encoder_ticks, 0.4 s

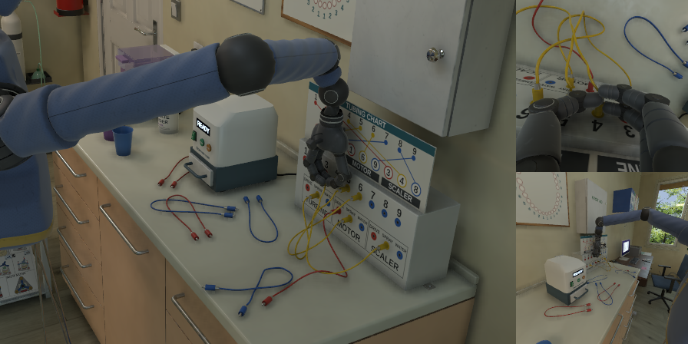R joints 117 31 -121 88 -72 22 34, 875 -229 1062, 4 2 -100, -35 94 1, 0, tips 0 -11 158, 15 4 158, -15 12 160. Torso joints 686. Base. Camera 79 -1747 1909, 33 84 -44, 94 -34 5
3383,2403,676,3054,1224,2297,2439,0,0,-11,158,15,4,158,-15,12,160,686,0,0,2048

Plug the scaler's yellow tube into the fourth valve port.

3380,2397,675,3042,1224,2300,2434,15,0,-19,159,15,18,160,-15,18,160,686,0,0,2048
